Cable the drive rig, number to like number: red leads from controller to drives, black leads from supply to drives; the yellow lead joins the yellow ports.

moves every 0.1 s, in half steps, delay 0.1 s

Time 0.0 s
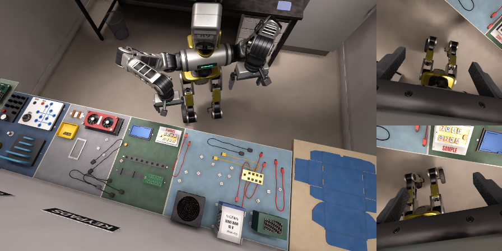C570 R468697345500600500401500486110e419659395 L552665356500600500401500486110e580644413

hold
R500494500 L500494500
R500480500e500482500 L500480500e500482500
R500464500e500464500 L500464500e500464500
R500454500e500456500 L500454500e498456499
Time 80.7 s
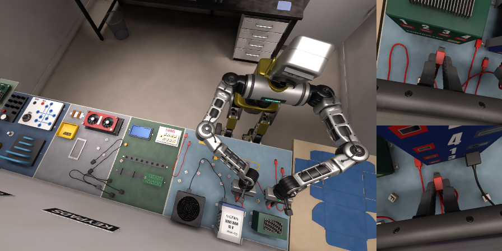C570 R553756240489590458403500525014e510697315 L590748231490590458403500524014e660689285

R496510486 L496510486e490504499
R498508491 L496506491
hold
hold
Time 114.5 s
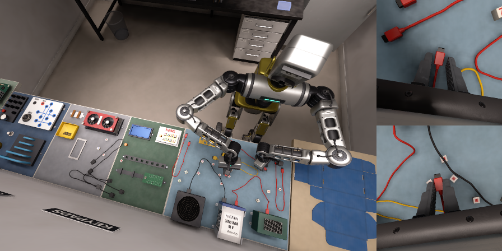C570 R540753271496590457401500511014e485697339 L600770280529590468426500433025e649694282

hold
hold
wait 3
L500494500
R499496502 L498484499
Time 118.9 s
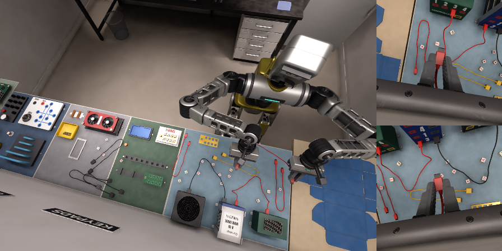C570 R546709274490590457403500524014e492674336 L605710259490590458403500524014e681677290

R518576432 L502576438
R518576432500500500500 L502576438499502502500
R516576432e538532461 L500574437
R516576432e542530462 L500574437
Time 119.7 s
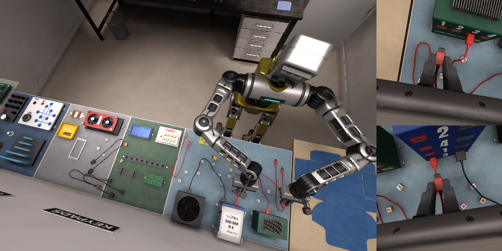C570 R553742245490590458403500524014e508690319 L605742232489590457403500525014e677694286

R498524470 L496524472
R496518478 L496516478
R496510484 L496512486
R497506489 L496508491
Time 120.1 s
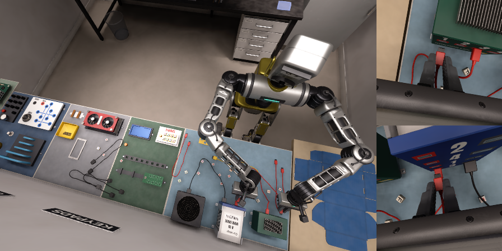C570 R553749238490590458403500524014e513695316 L605749225489590457403500525014e673697285

R499502496499500502500
hold
hold
hold
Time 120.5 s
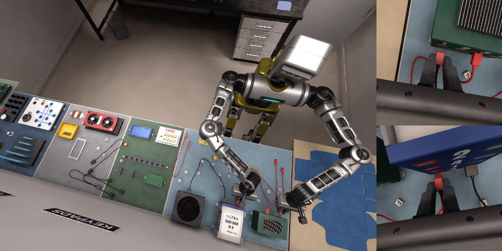C570 R552750236489590458403499524014e514695316 L604750224489590457403500525014e672697285

R501500498 L501498498
R499500496501500498500 L500498494
R500502494 L498500491
R498502491498500499500 L496502491
R498500487 L496500486498500499500
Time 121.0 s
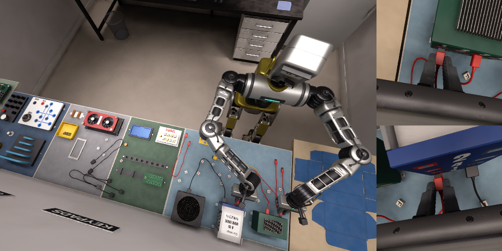C570 R552750235490590458403500524014e514695316 L604750223489590457403500525014e671698284

R493500481496500501500 L495500480496500501500
R492500477 L495500474493500502500
R492500471493502502500 L494500471
L493500473493500502500
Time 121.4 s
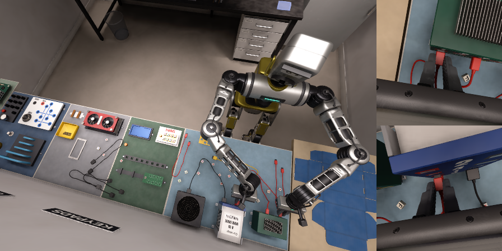C570 R552750234490590457403500524014e516696315 L604750221489589457403500525014e669698284

R495500480
hold
hold
R493500475494500500500 L493500473
R491500472492500500500 L494500471491500504500
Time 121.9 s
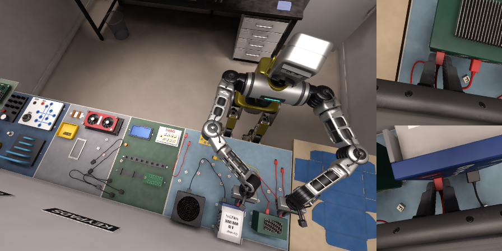C570 R552750233488590457403499525014e517696315 L604750221490590457403501525014e669698284

R492500471 L492500471
hold
hold
R494500479494500500500 L494500477493500502500
R496500486496500499500 L496500486497500503500
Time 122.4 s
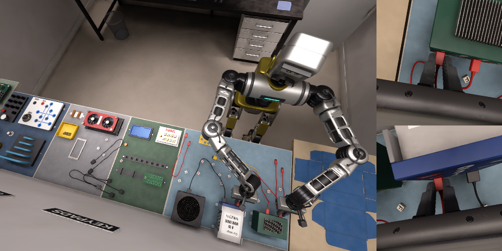C570 R552750233489590457403500525014e517697315 L604750221490590457403501524014e668698284

R497500495499500498500 L498500493499500502500
R500500500501500498500e495492503 L500500500
R499500502 L499500502499500502500
hold
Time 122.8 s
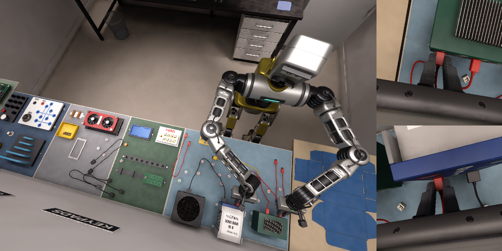C570 R552750233490590457403501524014e515696315 L604750221489590457403500524014e670698284

hold
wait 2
R499500502502502501510 L499500502500500500510
R499500502502502501505 L499500502500500500505
hold
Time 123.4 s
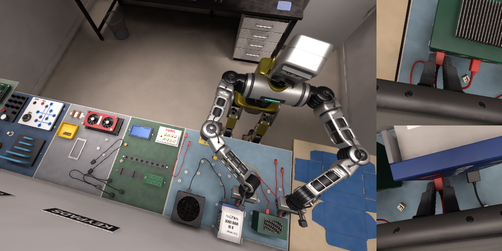C570 R552750233490590457403500525016e515695315 L604750221489590457403500524022e670698284

hold
hold
hold
R501492502 L501492502
R502482507 L504482507
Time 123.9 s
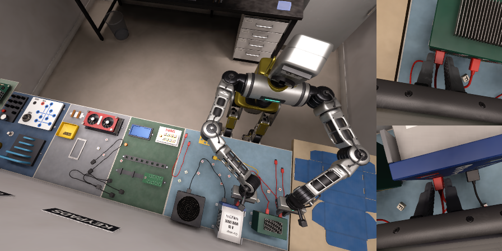C570 R552750234489590458403500525019e516695315 L604750221489590457403500524019e670698284

R504468516 L506466516
R505454526500500500503 L507454525500500500503
R507440542 L509442540e526466510
R505434556500500500515e467460521 L514434552500500500517
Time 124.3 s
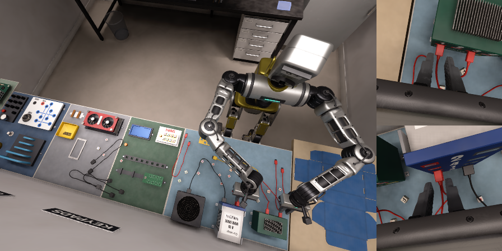C570 R553742238489590458403500525022e513692316 L605742225489590457403500525022e673695285

R485444566e448462535 L522444559
R464458575500500500522 L526460560501500498521
R447472580 L531474559502500499500
R440478583502500501521 L533476560502500501521
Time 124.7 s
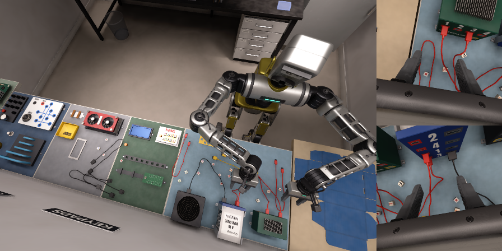C570 R548730253489590457403500525059e503685324 L610730238489590457403500525058e681688288

R440480584 L534478560
R438480584501500498521 L533480558501500498521
R436480583e438494582 L533482558
R441482581502500501509 L531482557502500501510
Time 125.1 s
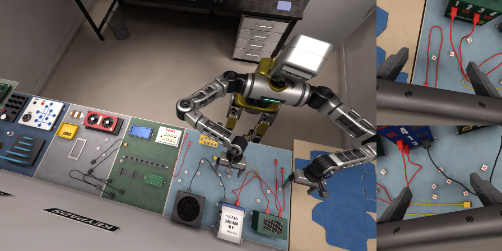C570 R535726272490590457403501525101e487684339 L618726251489590457403500525100e691687294

R454486564 L526486545502500501500
R467492542 L519490528
R481496522 L509494513
hold
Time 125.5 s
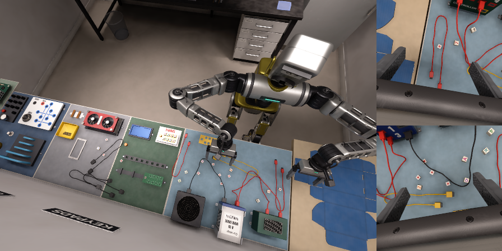C570 R526723284489590457403500525110e478684353 L623723260489590457403500525110e698686298

L500502500
hold
hold
L500500500
B496500500
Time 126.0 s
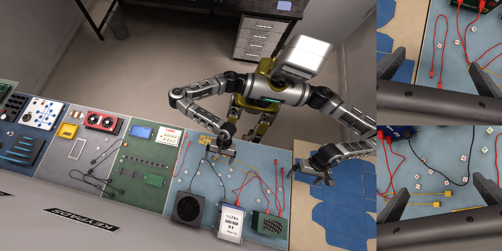C570 R526723284489590458403500525110e478684354 L623723260489590458403500525110e698686298

B483500500
B468500500
B457500500
B454500500
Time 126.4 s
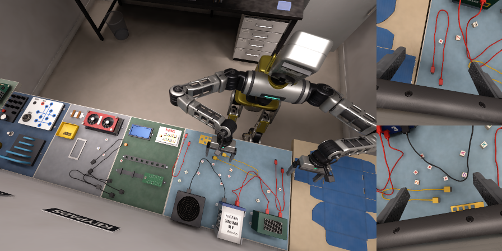C570 R527723291489590458403500525110e479684361 L624723266489590458403500525110e700686305

B460500500
B474500500
hold
hold
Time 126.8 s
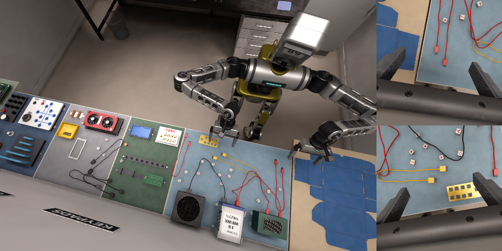C570 R532722308489590457403500525110e483684377 L629722284489590457403500525110e704686322

hold
hold
hold
hold
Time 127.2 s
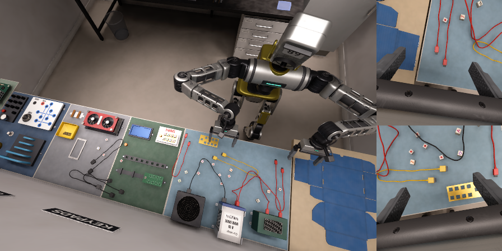C570 R532723307489590458403500525110e483684377 L628723283489590458403500525110e704686321

R496500499501504498500 L491504502501506498500
R493500502501510496495 L480508503503512497495
R489500503500520494500 L465514504506522495500
R484500504500526492496 L452518507508530494495
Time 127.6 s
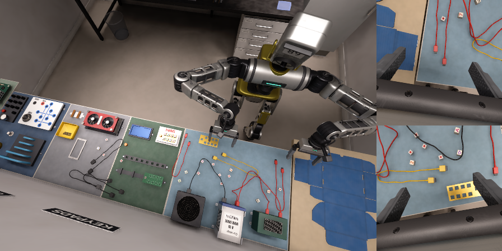C570 R531723308489590458404501528105e483684377 L627723283489590459404501529106e702686320

R480500503500530492500 L445520509508534494500
R480502503500530492495 L445522509506534493495
R480502503500530492500 L445522509506536493500
R480500505500532492496 L443522508507536496496
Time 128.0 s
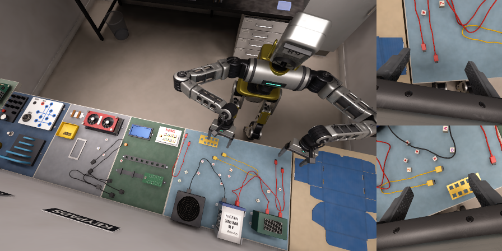C570 R527723308486591461413507548096e483684378 L615728285484593467414503551096e694687315

R482500505500532492500 L443522508505536497500
R482500505500530492496 L445520509505536497496e461504482
R480500503500530492500 L445522509505536497500e457502483
R480500503498532491496 L443520508504536499496
